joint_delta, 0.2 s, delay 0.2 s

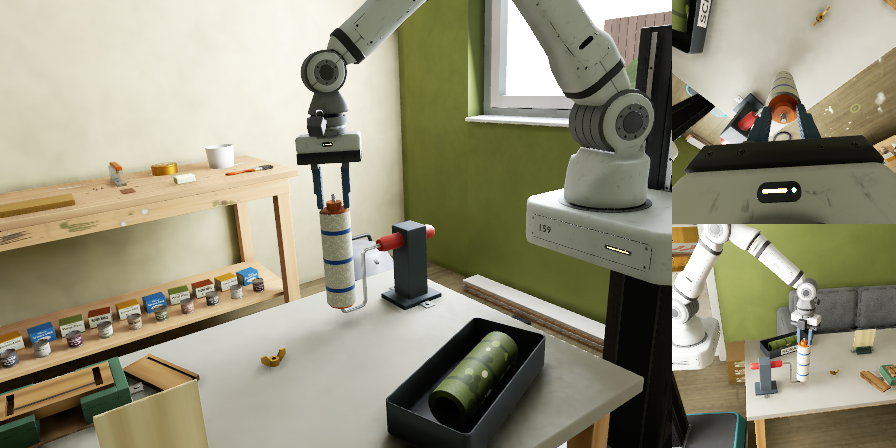R joints 17 30 99 0 51 -75, 579 -158 243, 0 0 -100, 85 -53 0, 36. Torso joints 570. Base. Camera 951 632 467, -41 -86 -29, -89 45 -8

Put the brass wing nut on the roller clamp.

R495485472500543510500 B500500500
